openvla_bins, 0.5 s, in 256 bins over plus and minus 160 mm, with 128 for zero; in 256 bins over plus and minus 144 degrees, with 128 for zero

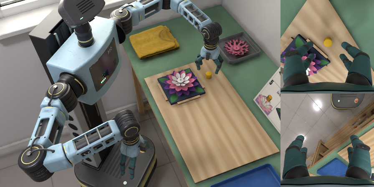R -17 236 1191, 10 64 76, 44 -72 55, 112, tips 19 -66 131, 19 66 131, -19 66 131, -19 -66 131. L 333 -129 1599, 9 65 76, 92 24 -32, 69, tips 19 43 131, 19 -43 131, -19 -43 131, -19 43 131. Base. Camera 1250, -10 -64 -76

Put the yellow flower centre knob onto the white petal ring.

128 128 128 128 128 128 255 128 128 128 128 128 128 128 128 128 128 128 128 130 131 133 128 128 128 142 128 123 128 128 132 128 128 133 128 128 123 128 128 128 128
